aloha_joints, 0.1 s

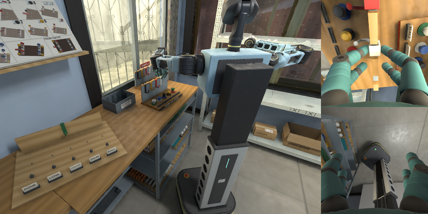R joints 122 84 -110 132 -80 96 1, 347 -301 271, 0 0 -100, -68 -73 0, 112, tips 19 -66 131, 19 66 131, -19 66 131, -19 -66 131. L joints 79 34 -75 54 -103 92 61, 609 291 174, 0 0 -100, 75 67 0, 17, tips 20 17 131, 19 -16 133, -19 -23 131, -19 23 131. Torso joints 824. Base. Camera -738 499 676, 85 -12 -52, -14 -99 0
[1.376, 0.590, -1.304, 0.951, -1.796, 1.601, 1.066, 0.15, 0.020, 0.017, 0.131, 0.019, -0.016, 0.133, -0.019, -0.023, 0.131, -0.019, 0.023, 0.131, 2.123, 1.470, -1.918, 2.306, -1.394, 1.683, 0.019, 1.00, 0.019, -0.066, 0.131, 0.019, 0.066, 0.131, -0.019, 0.066, 0.131, -0.019, -0.066, 0.131, 0.824, 0.000, 0.000, 0.000]

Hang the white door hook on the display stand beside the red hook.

[1.414, 0.598, -1.294, 0.969, -1.787, 1.647, 1.073, 0.20, 0.020, 0.019, 0.130, 0.019, -0.020, 0.133, -0.019, -0.025, 0.131, -0.019, 0.025, 0.131, 2.124, 1.471, -1.918, 2.306, -1.394, 1.684, 0.019, 1.00, 0.019, -0.066, 0.131, 0.019, 0.066, 0.131, -0.019, 0.066, 0.131, -0.019, -0.066, 0.131, 0.824, 0.000, 0.000, 0.000]
